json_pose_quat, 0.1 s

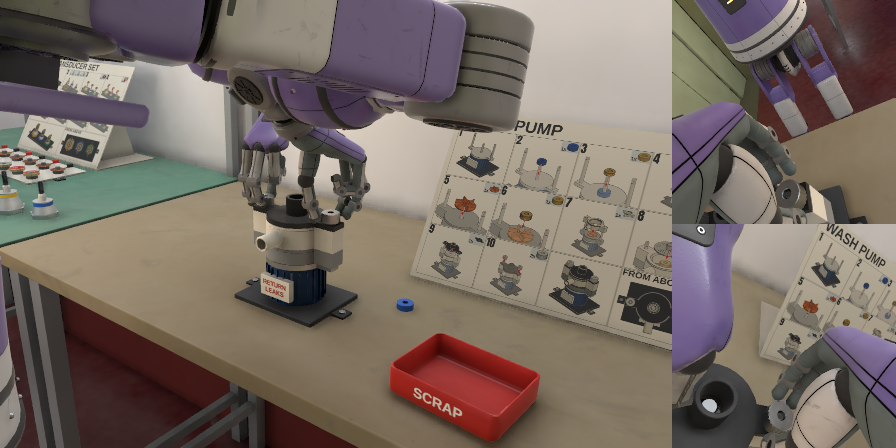R 468 -60 157, 1 0 -100, 94 -35 1, 31, tips 15 23 124, 23 69 126, 6 70 125, -10 40 66. L 468 64 158, -1 0 -100, 96 27 -1, 31, tips 15 -24 124, 24 -70 126, 7 -70 125, -10 -41 66. Base. Camera -167 -525 416, 77 55 -33, 59 -81 3
{"right": {"position": [0.468, -0.060, 0.157], "rotation": [0.001, 0.821, 0.571, 0.004], "gripper": 0.031, "thumb": [0.015, 0.023, 0.124], "index": [0.023, 0.069, 0.126], "middle": [0.006, 0.070, 0.125], "ring": [-0.010, 0.040, 0.066]}, "left": {"position": [0.468, 0.064, 0.158], "rotation": [0.002, -0.604, -0.797, 0.002], "gripper": 0.031, "thumb": [0.015, -0.024, 0.124], "index": [0.024, -0.070, 0.126], "middle": [0.007, -0.070, 0.125], "ring": [-0.010, -0.041, 0.066]}, "base": [0.000, 0.000, 0.000]}

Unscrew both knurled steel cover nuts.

{"right": {"position": [0.468, -0.061, 0.157], "rotation": [0.001, 0.821, 0.572, 0.002], "gripper": 0.028, "thumb": [0.015, 0.026, 0.124], "index": [0.023, 0.065, 0.126], "middle": [0.006, 0.068, 0.125]}, "left": {"position": [0.469, 0.064, 0.157], "rotation": [0.002, -0.604, -0.797, 0.000], "gripper": 0.028, "thumb": [0.015, -0.026, 0.124], "index": [0.024, -0.066, 0.126], "middle": [0.006, -0.068, 0.125], "ring": [-0.010, -0.041, 0.065]}}
